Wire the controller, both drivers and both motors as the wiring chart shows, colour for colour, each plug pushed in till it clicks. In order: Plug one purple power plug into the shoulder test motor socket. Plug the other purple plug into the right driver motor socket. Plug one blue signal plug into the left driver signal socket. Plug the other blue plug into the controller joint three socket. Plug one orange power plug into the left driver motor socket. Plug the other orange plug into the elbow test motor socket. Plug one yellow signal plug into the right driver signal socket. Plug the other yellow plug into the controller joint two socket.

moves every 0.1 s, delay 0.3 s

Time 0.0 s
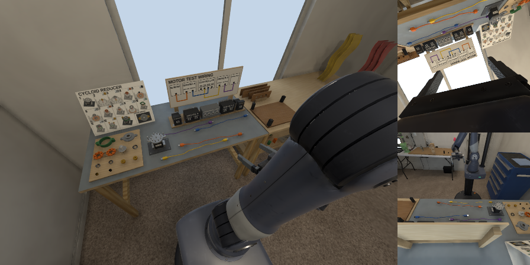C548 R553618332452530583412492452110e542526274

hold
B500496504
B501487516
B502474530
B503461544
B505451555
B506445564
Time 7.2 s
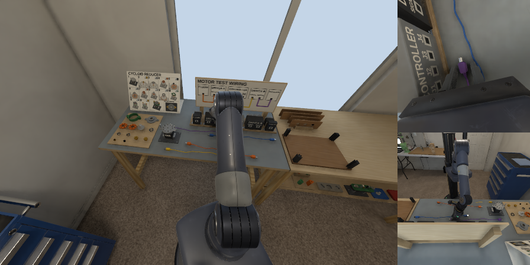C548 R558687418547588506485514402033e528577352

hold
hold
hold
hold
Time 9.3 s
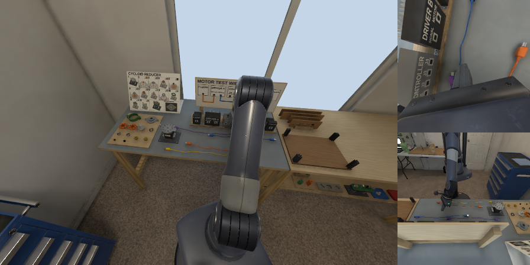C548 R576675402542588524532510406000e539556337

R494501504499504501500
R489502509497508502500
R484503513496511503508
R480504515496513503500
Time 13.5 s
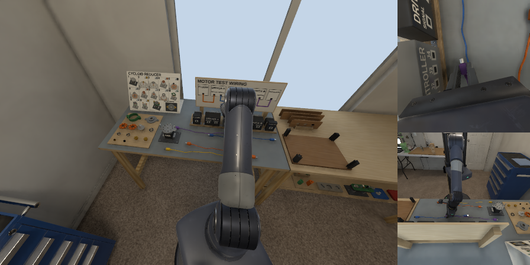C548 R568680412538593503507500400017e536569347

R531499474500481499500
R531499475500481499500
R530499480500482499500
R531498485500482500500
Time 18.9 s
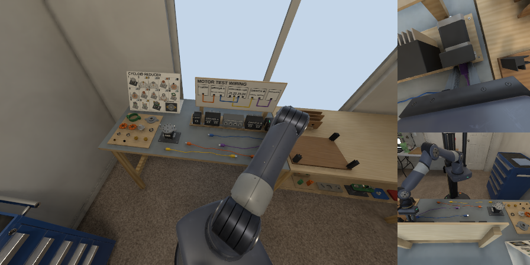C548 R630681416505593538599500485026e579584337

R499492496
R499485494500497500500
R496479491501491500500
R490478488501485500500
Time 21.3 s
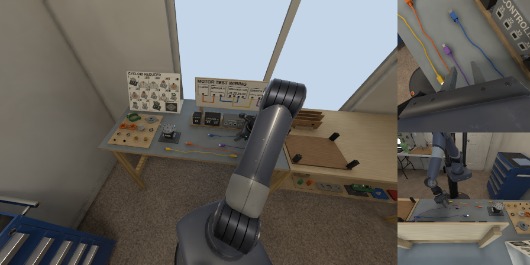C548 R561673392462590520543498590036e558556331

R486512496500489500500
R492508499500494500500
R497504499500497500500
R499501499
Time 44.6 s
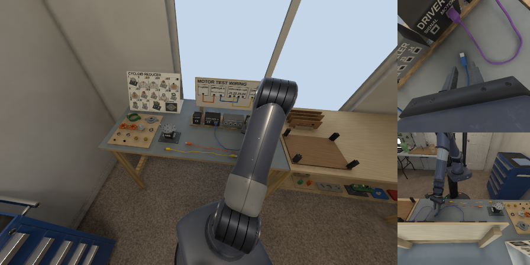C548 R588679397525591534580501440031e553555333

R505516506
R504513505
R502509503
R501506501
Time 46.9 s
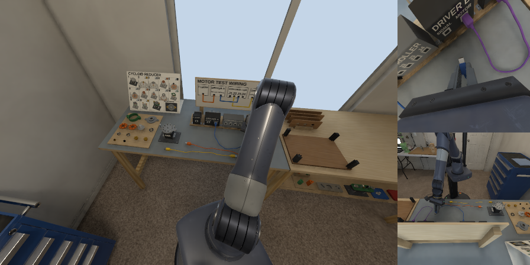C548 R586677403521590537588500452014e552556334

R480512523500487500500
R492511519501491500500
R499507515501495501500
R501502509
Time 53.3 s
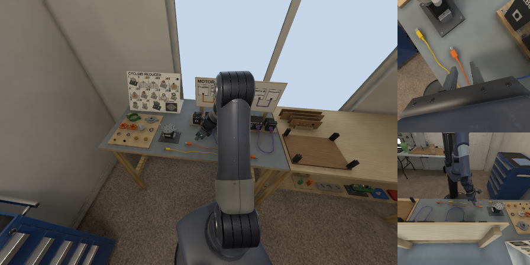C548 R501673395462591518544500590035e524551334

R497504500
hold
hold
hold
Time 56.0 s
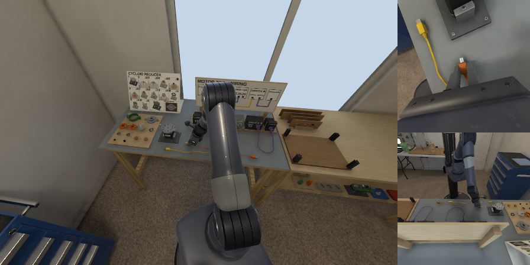C548 R488689396458590511526500597017e517564344

hold
R501493500500501500500
R502487500500504500500
R504481501500509500500
R506479503500514500500
R508478506500517500500
R509481507500518501500
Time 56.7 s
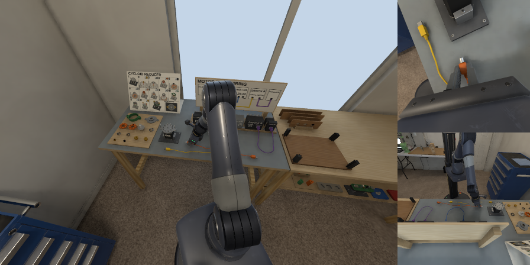C548 R488686396459590512528500596017e517562342

R511485509500518501500
R514489510500518500500
R516492512500518500500
R516496513500518500500
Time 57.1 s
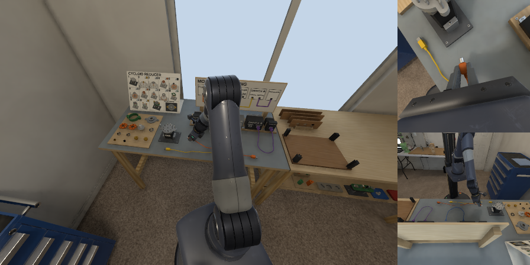C548 R491678398463590522550500586017e518555337

R518498514500518500500
R518499514500518500500
R519500515500518500500
R519500515500518500500
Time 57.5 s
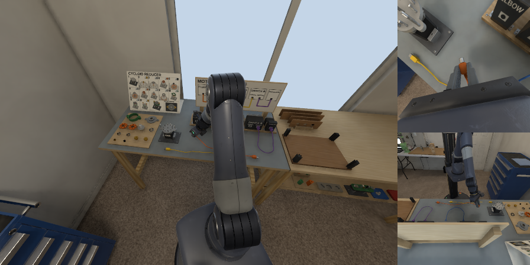C548 R498675404470590531572500569017e519553335

R519500514500518500500
R520500514500518500500
R520500515500518500500
R519500515501518500500
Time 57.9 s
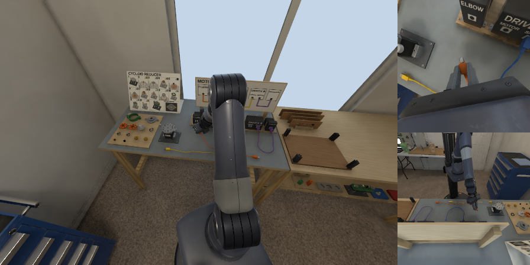C548 R506675410479590538588500547017e521554336

R518501514500519500500
R516503514500518500500
R513506515500518500500
R510508515500518500500
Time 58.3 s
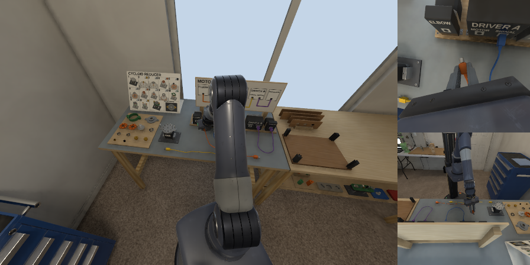C548 R515675417491590542598500522017e522556338

R506508515500515500500
R503507514500510500500
R501504509501505500500
R501500504
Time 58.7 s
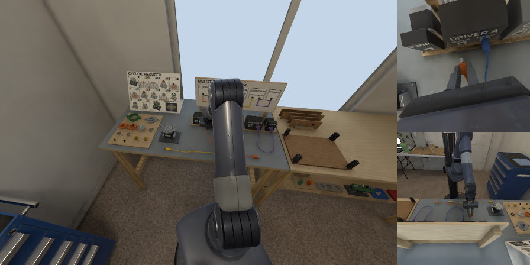C548 R521678423502590543600500495017e521560342

hold
hold
hold
R500499501
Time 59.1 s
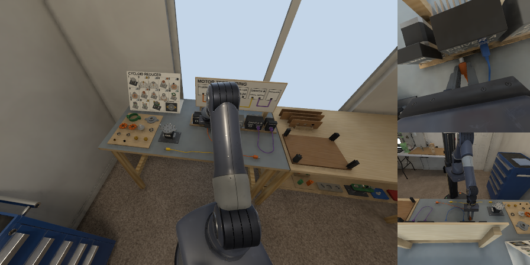C548 R522680428507590543599500485017e520564345

R501499503500501501500
R501499504
R502499504
R502499504
R501499505
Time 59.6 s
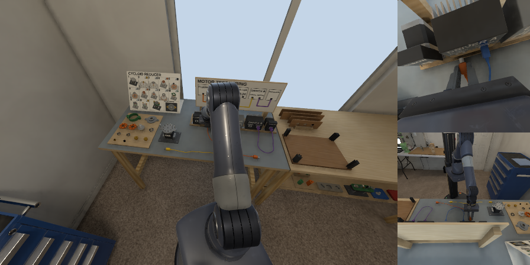C548 R522680429507590543599500485017e521565345

R501499505
R501499505
R501499506
R501499506
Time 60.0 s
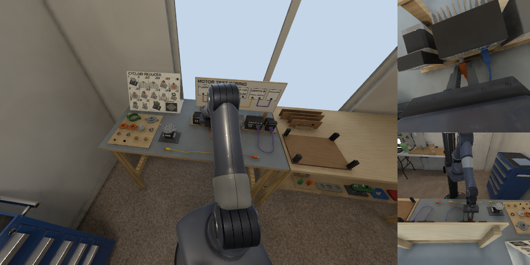C548 R522680431506590543599500484017e521566346

R501499507
R501499508
R501499510
R501499512
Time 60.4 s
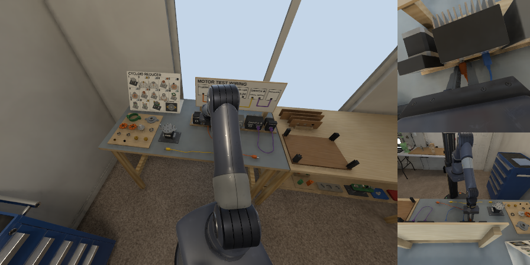C548 R523680433506591542599500484017e521567347

R501499511
R501499506
R500499503
R500499501
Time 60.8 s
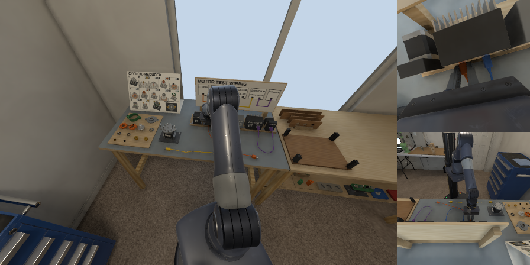C548 R523680435507591541599500484017e521569348

R500499498
R500499498
hold
hold
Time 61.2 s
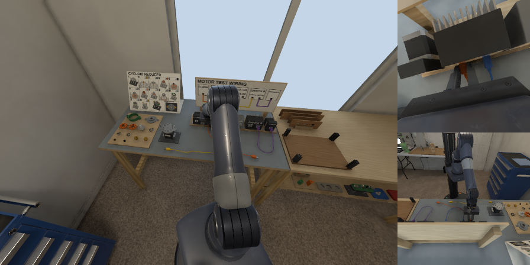C548 R523680434507591542599500484017e521568348

hold
R500499498500500500511
hold
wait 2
R500499499
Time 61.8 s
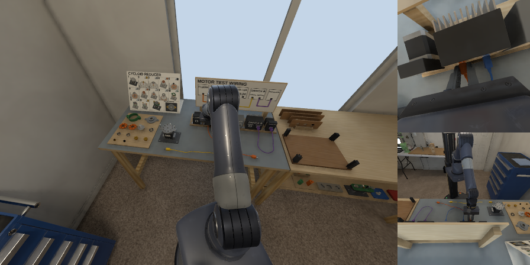C548 R523680434507590543599500484020e521568347

R500495497
R500489494500501500500
R501483491500506500500
R502478487500512500500
R507478483500516500500
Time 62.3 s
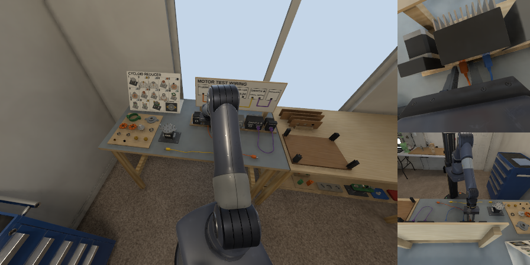C548 R523680433507590542599500484028e521567347

R515485480500518500500
R522493478500519501500
R527498476500519500500
R529501475499519500500
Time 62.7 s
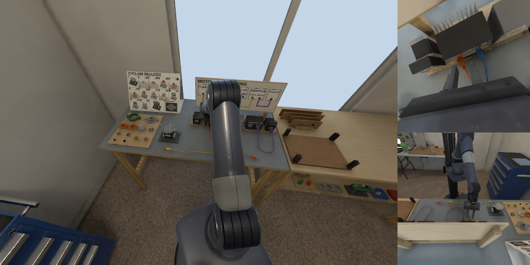C548 R524671428513590541595500469028e520560342

R529501475499519500503
R529501475500519500500
R529501474500519500500
R528501474500518500500
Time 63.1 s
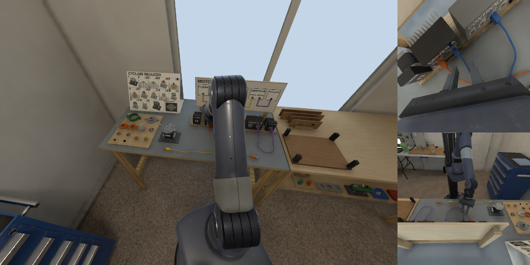C548 R534670418524590536582500443028e522555338

R529501474500519500500
R529501475500519500500
R528501475499518500500
R528501474499518500500
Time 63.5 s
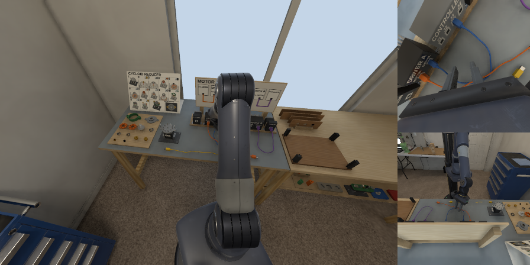C548 R547670407533590528563501423031e526552335

R528501473500519500503
R528501474500519500500
R528501474500518500500
R528501474500519500500
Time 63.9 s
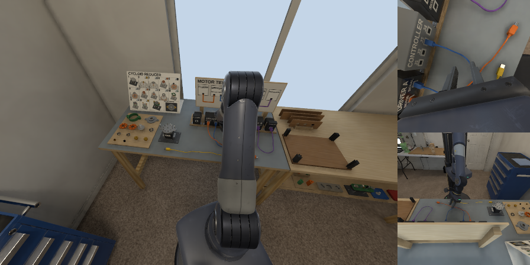C548 R559671395539590517539500408031e530550333

R527502474500519499500
R527503475499519499500
R526504476499518500500
R523507479500518500500
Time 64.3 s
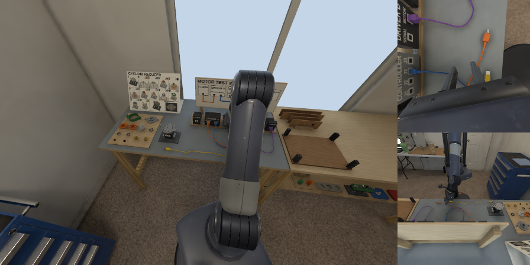C548 R570672384542590506512501401034e536549331

R520511483500518500500
R515513488500515500500
R510512493500510500500
R505507496500505500500
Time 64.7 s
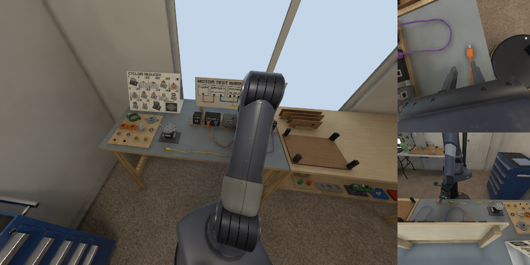C548 R581674373543590493483500401034e542550331

hold
R500499500500501500500
hold
hold
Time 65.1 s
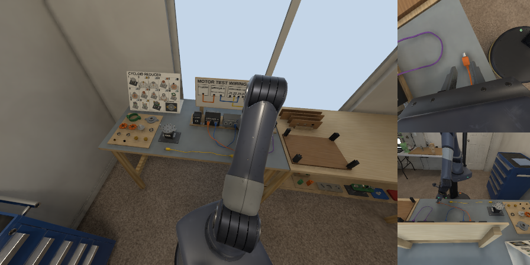C548 R586679370541590486467500405034e546554334

R500502498
R501505497
R503510497500500499500
R504515496
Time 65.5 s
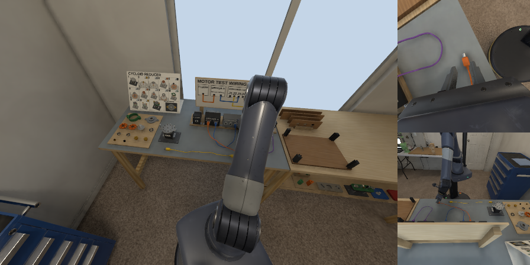C548 R586679370541590485466500406034e546554334

R505516496
R506514497
R504510498
R503506498
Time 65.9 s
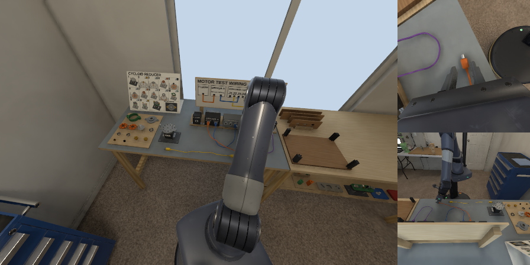C548 R587683369541590485466500406034e548557336

R502503498
hold
hold
R499500500500499500466
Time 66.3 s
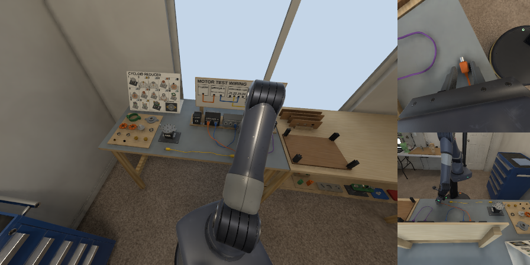C548 R589688368541590485467500406034e550560338

hold
R500499499500500500500
hold
hold
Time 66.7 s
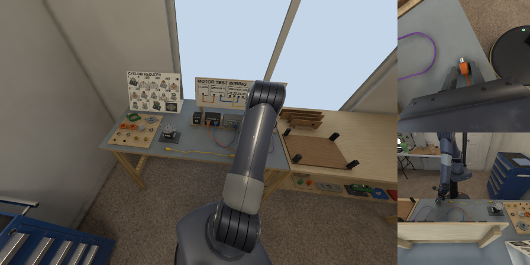C548 R589688368541590486467500406029e550560338

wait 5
R499500500
hold
hold
R500499499
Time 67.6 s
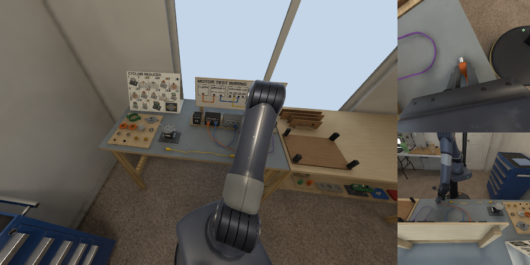C548 R589688367541590486467500406017e550560338

R499493500500499500500
R496486501500497500500
R487479506500492500500
R478474512500486500500
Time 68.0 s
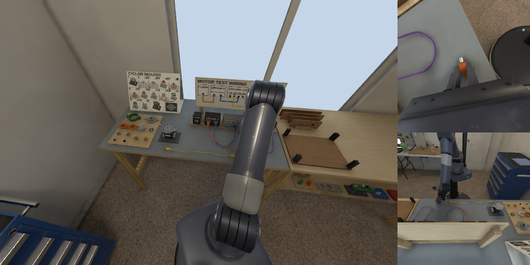C548 R589688368541590486467500406017e550560338

R472475515500482500500
R471480516500481500500
R468487519500481500500
R466493521500481500500
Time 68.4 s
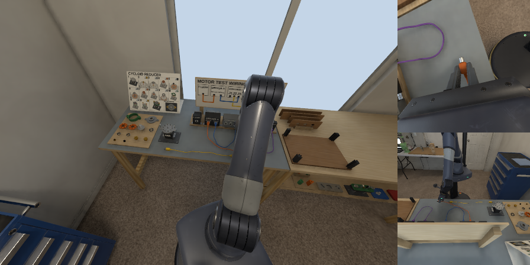C548 R582679372543590492482500402017e545554334

R464497522501481500500
R464499522501482500500
R463500522500482500500
R463500521500482500500
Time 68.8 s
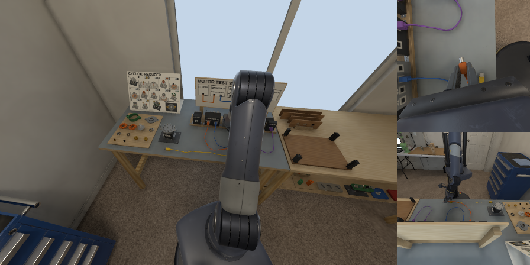C548 R568674381544590505511500401017e536550332

R463500521500481501500
R464500521500481501500
R463500522500481500500
R463500522501482500500
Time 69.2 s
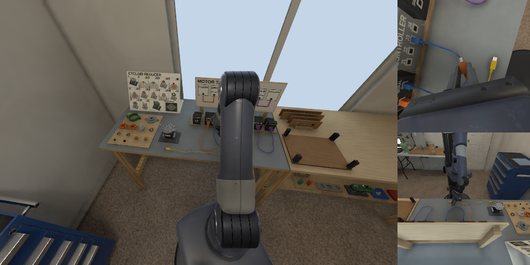C548 R552674391541590517538500407017e527550333

R464499521501482501500
R463499521500481501500
R462500522500481500500
R462500521500481500500
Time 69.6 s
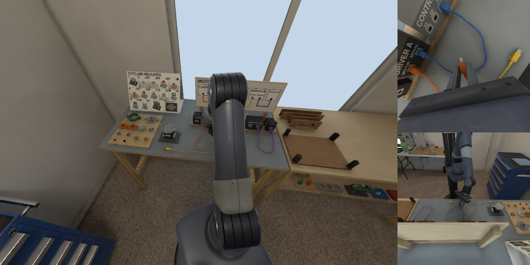C548 R536674401535590527562500422017e520552335

R463499521501482500500
R463499521501482500500
R462500521500481500500
R464500521500481501500
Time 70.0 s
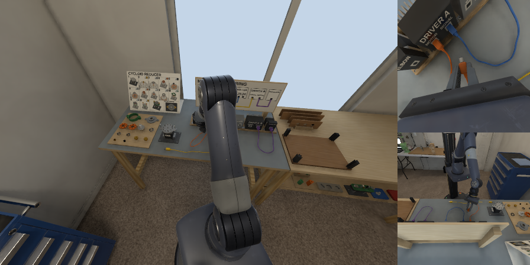C548 R520675411525590536582500443017e514555337

R470504521500482501500
R478508523501482500500
R489510521501487500500
R499509517501492501500
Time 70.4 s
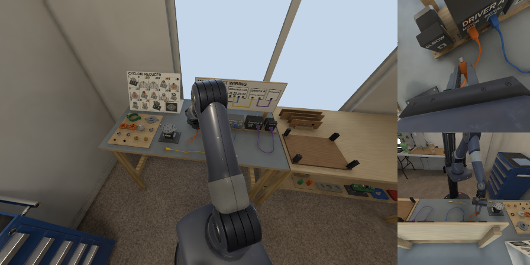C548 R504675422514590541595500468017e509560339

R503504511500496501500
R502500505
R500499501
hold
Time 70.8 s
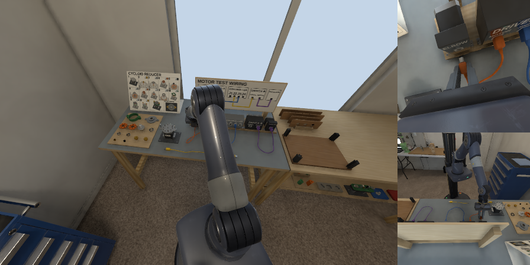C548 R501680430506590543599500484017e509567344

hold
R501500501
R501500503
R501499504
R501499505
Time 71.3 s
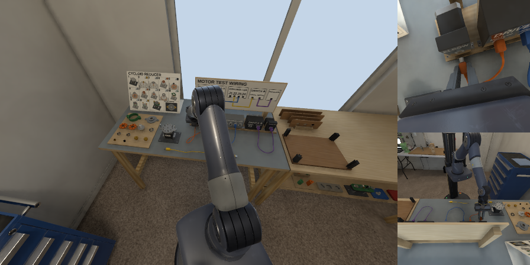C548 R501680431506590543599501485017e509568345

R501499505
R501500505
R501499505
R502499505
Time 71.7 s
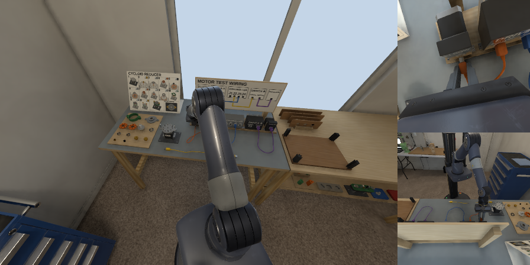C548 R501680434506590543599501485017e509569346

R501499506500499500500
R501499507
R501499508501500500500
R501499508
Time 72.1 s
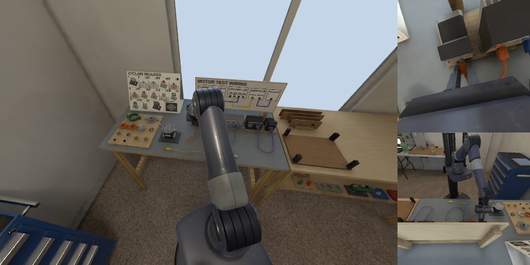C548 R501680436506590542599500485017e509571347

R501499510
R501499511
R501499510
R501499505
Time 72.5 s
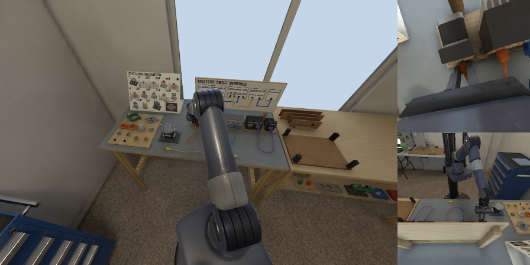C548 R502680437507591541599500485017e510572349

R500499503
R500499500
R500499498
R500499497
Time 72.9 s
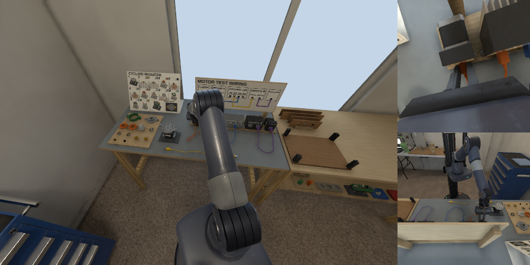C548 R502680438507591542599500485017e510573349

hold
hold
R500499498500500500510
hold
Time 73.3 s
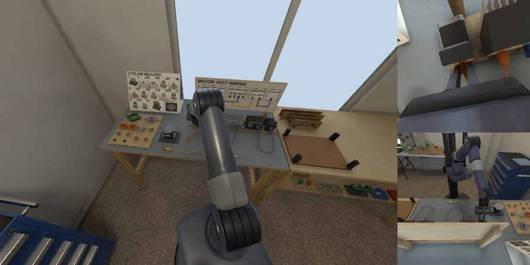C548 R502680437506590543599500485017e510572348

R500499498
hold
R501498498
R500492496
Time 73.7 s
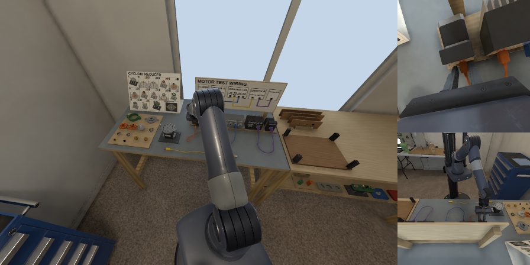C548 R502680437507590543599500485027e510572348

R500486493500503500500
R502479488500509500500
R505478483500514500500
R511483478500517500500
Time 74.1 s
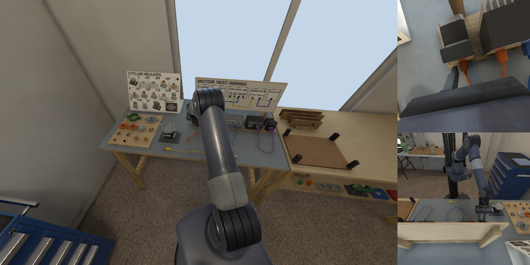C548 R501678436507590543599500484027e510570347

R518492475499518500500
R523497474499518501500
R526500471500519500503
R527501470500519500500
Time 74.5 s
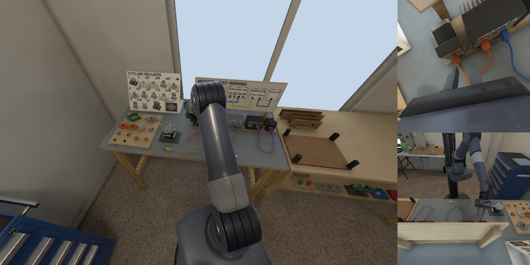C548 R505670428516590541593500464027e509562342

R526501470500519500500
R527502470499519500500
R526502470499518500500
R526502470500518500500
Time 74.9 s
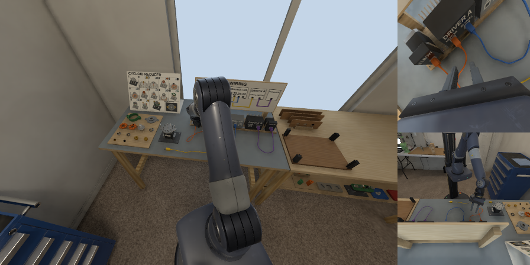C548 R515670416526590535579500439030e511557337

R526501471500518500500
R526501470499519500500
R525501470499518500500
R525502469500518500500
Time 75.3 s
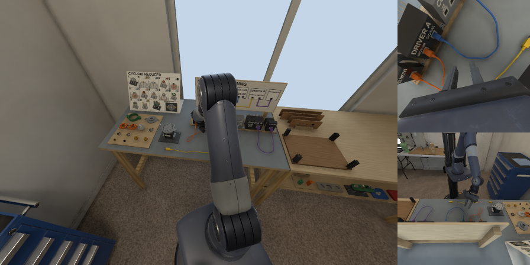C548 R526671403535590526560500420030e514553334

R524502471500518500500
R525502471499519500500
R525502470499519500503
R525503471500518500500
